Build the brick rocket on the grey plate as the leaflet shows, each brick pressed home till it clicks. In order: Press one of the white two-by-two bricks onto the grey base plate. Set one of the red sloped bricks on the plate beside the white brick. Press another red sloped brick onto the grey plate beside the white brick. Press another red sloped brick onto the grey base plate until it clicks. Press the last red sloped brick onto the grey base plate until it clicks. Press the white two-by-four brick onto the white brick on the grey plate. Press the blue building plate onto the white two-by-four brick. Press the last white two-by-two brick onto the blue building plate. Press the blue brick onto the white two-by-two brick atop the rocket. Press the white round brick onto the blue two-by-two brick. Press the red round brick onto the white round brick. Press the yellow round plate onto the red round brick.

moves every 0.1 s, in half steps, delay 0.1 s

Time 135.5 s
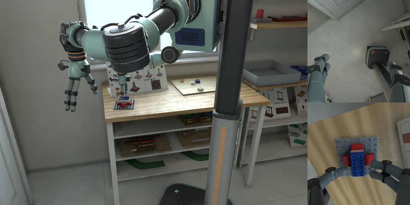C526 R452666614501600502499498600044t500469629i512530630m488530630e525593587 L437600457500600500536500593126t500575645i512426647m488426647e487539395

hold
hold
hold
Ri500500501m500501501
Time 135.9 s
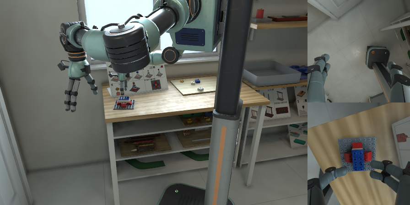C526 R452662614501600502499498600044t500469629i512530630m488530630e526593587 L437600457500600500536500593126t500575645i512426647m488426647e487539395

R504498501t500495506i500505506m500506506
Rt500482514i500519514m500519514
Rt500467516i500533515m500533515
Rt500468510i500535509m500535509
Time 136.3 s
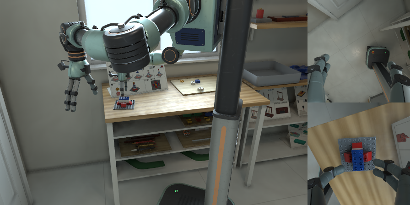C526 R452662615501600501499499600070t500457640i512544641m488543641e526593587 L437600457500600500536500593126t500575645i512426647m488426647e487539395

Rt500478502
Rt500487499i500511500m500511500
hold
Rm500501500
